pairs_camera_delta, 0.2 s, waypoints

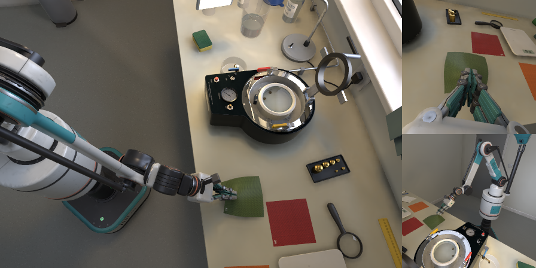R 94 210 868, 75 31 59, -9 92 -37, 1. Camera 1843, 1 -37 -93

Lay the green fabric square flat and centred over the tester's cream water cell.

position x=+3 y=-23 z=-42 rotation rx=+0.0 ry=+0.4 rz=-0.7 grip=-1
